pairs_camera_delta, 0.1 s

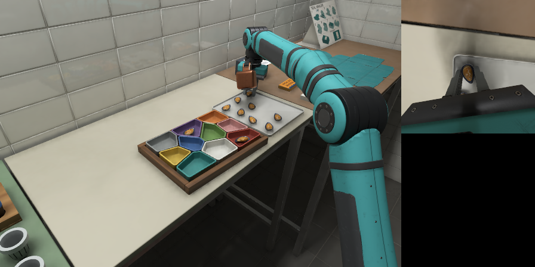R 206 -173 1173, -1 82 57, 90 25 -35, 28. Camera 539, 0 -82 -57

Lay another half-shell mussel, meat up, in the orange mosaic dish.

position x=+0 y=-11 z=-8 grip=-3
